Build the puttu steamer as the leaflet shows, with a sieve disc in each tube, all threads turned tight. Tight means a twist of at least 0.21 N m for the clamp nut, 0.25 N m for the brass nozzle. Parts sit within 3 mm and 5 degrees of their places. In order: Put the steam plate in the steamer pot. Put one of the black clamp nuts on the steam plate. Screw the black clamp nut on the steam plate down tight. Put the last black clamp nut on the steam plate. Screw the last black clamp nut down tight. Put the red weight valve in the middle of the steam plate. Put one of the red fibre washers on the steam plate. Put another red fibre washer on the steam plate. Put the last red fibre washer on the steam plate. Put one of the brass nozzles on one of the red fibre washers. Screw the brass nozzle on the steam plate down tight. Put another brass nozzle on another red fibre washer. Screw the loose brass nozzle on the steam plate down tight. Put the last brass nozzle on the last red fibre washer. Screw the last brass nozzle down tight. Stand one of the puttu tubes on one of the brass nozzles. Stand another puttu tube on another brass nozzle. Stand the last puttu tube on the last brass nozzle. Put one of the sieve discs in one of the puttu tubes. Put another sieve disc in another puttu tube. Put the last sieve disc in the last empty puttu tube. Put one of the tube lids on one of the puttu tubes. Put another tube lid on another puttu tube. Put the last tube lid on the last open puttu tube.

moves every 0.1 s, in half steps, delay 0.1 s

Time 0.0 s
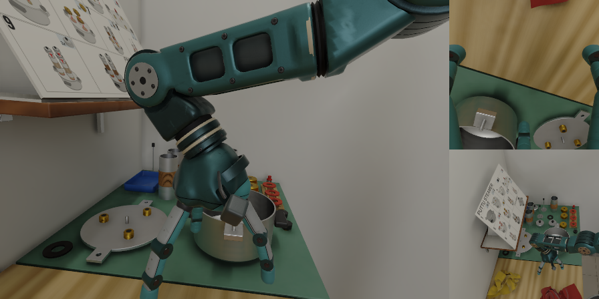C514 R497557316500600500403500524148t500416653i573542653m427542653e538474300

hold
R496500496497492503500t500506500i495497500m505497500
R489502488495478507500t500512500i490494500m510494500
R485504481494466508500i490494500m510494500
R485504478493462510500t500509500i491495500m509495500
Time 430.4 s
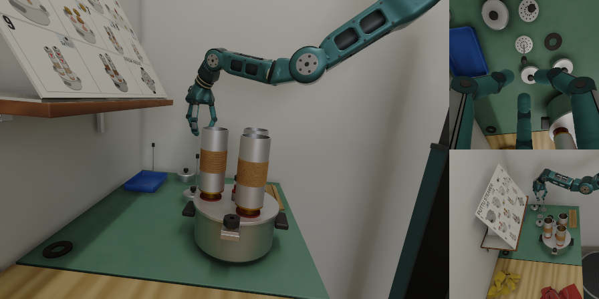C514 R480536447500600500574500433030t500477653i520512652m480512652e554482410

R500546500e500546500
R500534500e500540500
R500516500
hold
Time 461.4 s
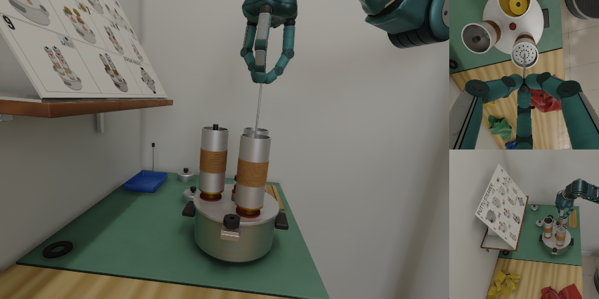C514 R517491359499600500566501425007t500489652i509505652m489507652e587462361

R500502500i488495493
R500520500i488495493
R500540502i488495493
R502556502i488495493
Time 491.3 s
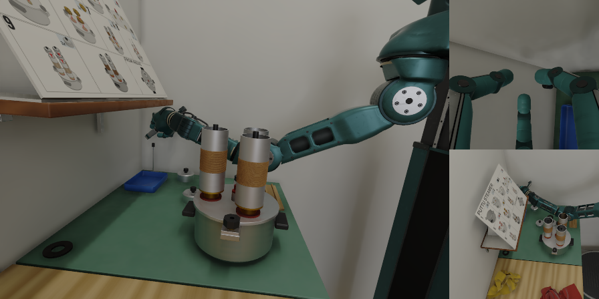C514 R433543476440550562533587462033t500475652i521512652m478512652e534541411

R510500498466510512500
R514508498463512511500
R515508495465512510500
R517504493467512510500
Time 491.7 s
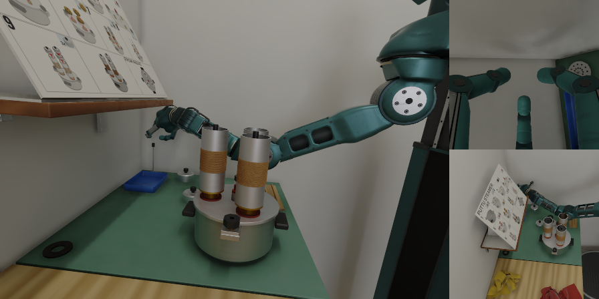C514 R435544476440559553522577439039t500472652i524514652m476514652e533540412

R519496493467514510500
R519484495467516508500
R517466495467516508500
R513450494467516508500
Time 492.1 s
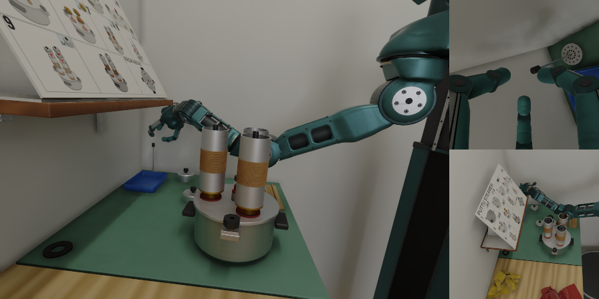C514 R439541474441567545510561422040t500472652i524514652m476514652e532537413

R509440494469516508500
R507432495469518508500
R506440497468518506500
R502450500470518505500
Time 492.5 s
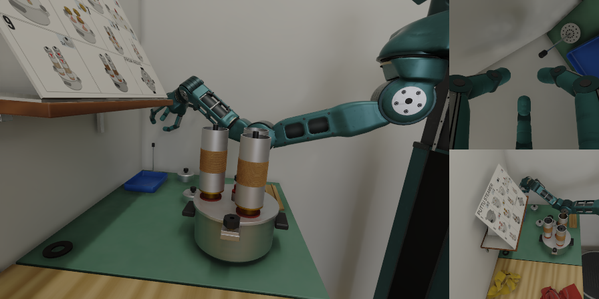C514 R441528473441573536497542409040t500472652i524514652m476514652e528526415

R500466502472520505500
R501480504476520504500
R500492502484512503500
hold
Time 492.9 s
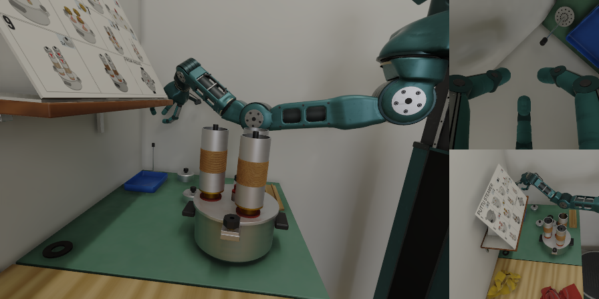C514 R441524473443576531484527405040t500472652i524514652m476514652e525515417

hold
hold
R498502500511492496500t500502500i499500500m501500500
R494508501523484494500t500504499i495497498m505497498
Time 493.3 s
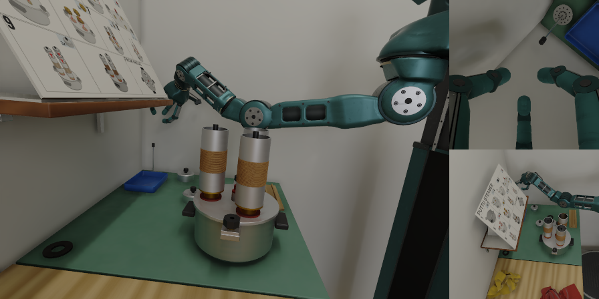C514 R441524473443576531486529405039t500472652i524514652m476514652e525515417

R494524501529482493500t500501500i498499500m502499500
R496540501529482493500t500501499i498499499m503499499
R496550501529482491500t500506498i493496497m507496497
R496552503531482490500t500499500i500500501m500500501
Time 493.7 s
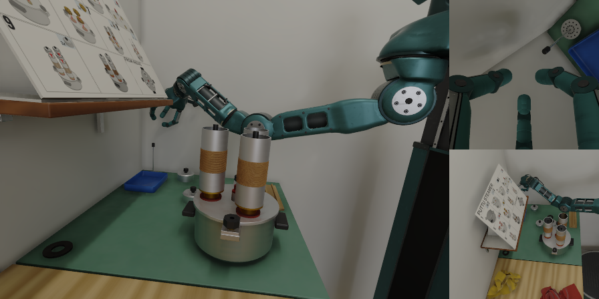C514 R440531474443572539500548412031t500475651i520512651m480512651e528527414

R494548503531482492500t500503500i495497499m505497499
R492544503531482492500t500498502i503502502m497502502
R488534502531482492500t500502500i498499499m503499499
R486526502531482492500t500499501i503502501m497502501
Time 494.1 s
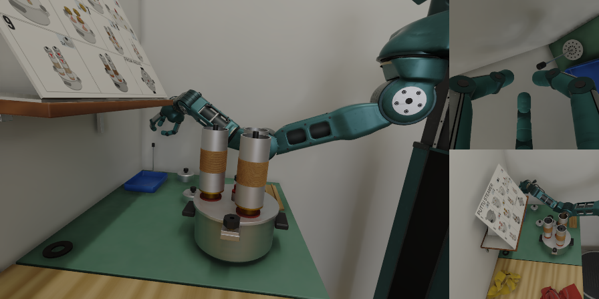C514 R438539475442566547514566426028t500476652i519511651m481511651e532536412

R485518505531484492500i502501501
R485512507533486490500
R485508505533486490500
R484504503535488492500
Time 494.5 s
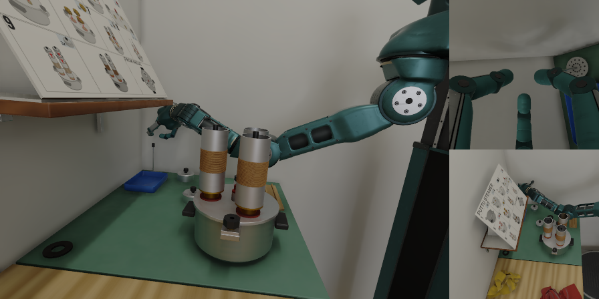C514 R435542476441559555527579445032t500476652i521512652m479512652e533540412

R488502502535490492500
R492504501531492492500
R496504501520494497500
hold
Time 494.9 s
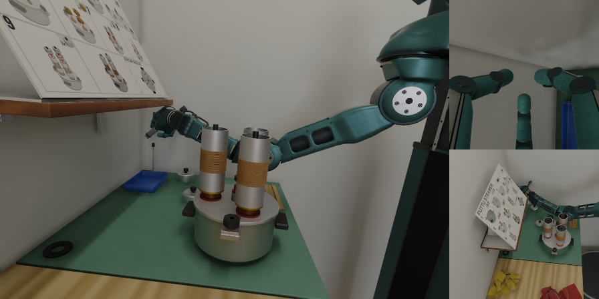C514 R433543476440549563533587464032t500475652i521512652m479512652e534542411

R500498502502500500500
hold
hold
R502500500487504504500t500497500i503502500m497502500
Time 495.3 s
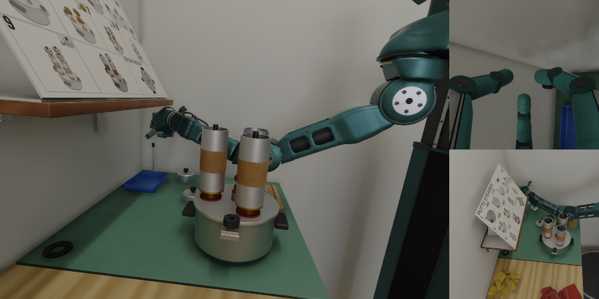C514 R433542476440549563534587465032t500475652i521512652m479512652e534541411

R506500499473508509500t500496500i504502500m496502500
R508500499466510512500
R511506496465510510500
R515506495465512510500
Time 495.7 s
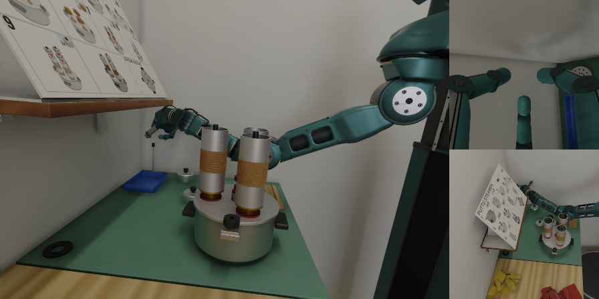C514 R434543476440557556525580445040t500472652i524514652m476514652e533540412

R519506493465514510500
R519496493465514510500
R519484493467514508500
R517464495469516508500
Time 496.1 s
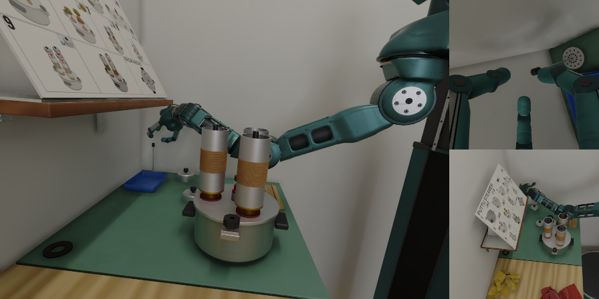C514 R438543474440565547513565425040t500472652i524514652m475514652e533539412

R513450494469516508500
R509440494469516508500
R508434497469518508500
R506440499469518508500
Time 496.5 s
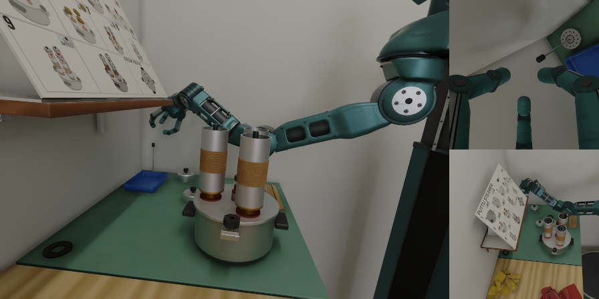C514 R440532473441571538500548412040t500472652i524514652m475514652e529529414

R502450500470520505500
R500466502472520505500
R500478502474518505500
R502492502484512501500
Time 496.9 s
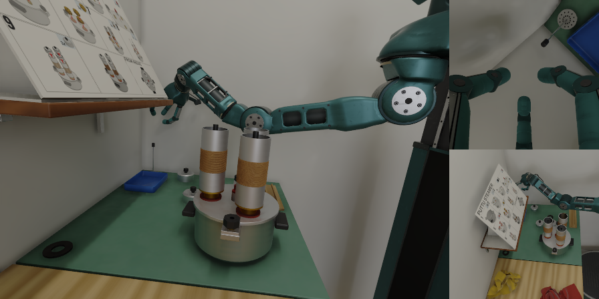C514 R441524473443576531486529405040t500472652i524514652m475514652e526516416

hold
hold
hold
hold
R496504501512492498500t500503500i498499500m502499500
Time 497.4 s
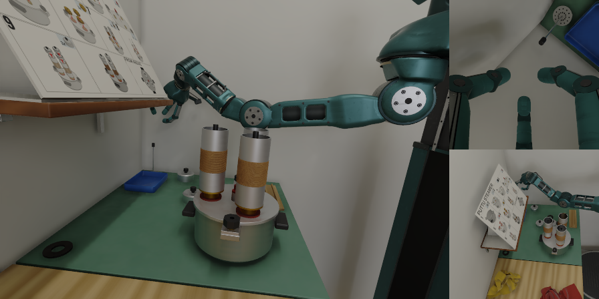C514 R441524473444577531484526405040t500472652i524514652m475514652e525514417

R494508501522484496500t500502500
R494526501529480493500t500506498i493496498m507496498
R496540501529482493500t500502500i498499500m502499500
R496552501529482493500t500505498i495497498m505497498
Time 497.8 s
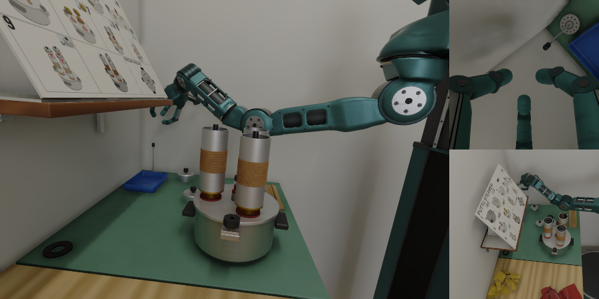C514 R440527473443574536495541409032t500476652i521512652m479512651e526520416

R496552503531482492500t500499501i501501501m499501501
R494548503531482490500t500502499i496498499m503498499
R490542502531482490500t500498501i502501501m498501501
R488532502531482492500t500499501m499501501
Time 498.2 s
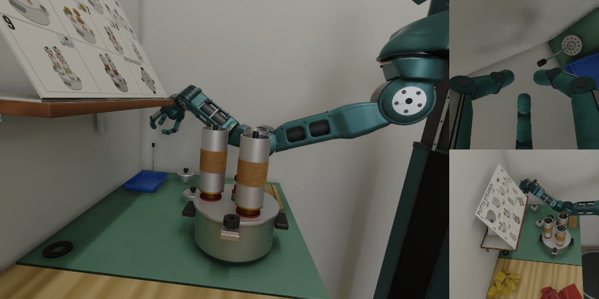C514 R438538474442568545511561422028t500477651i519511651m481511651e531534413

R487528504531482492500
R485518507533484492500
R485512507533486490500
R484508503533486490500
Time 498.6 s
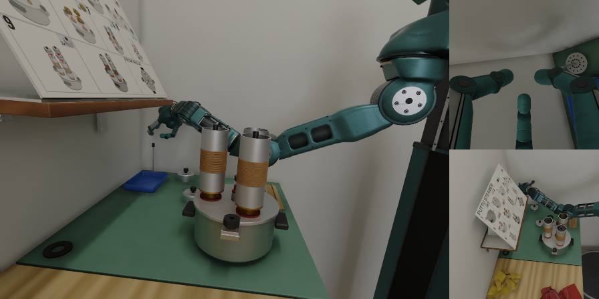C514 R436541475441561552522575437032t500476653i521512652m479512652e533538412

R486504502533488492500
R488504502533490492500
R490504502533492492500
R494502501522494496500
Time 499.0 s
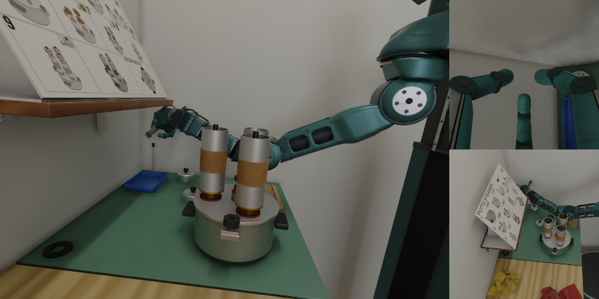C514 R433542476440551562533586461032t500476653i521512652m479512652e534541411

hold
hold
hold
R504500499487504504500t500497500i503502500m497502500
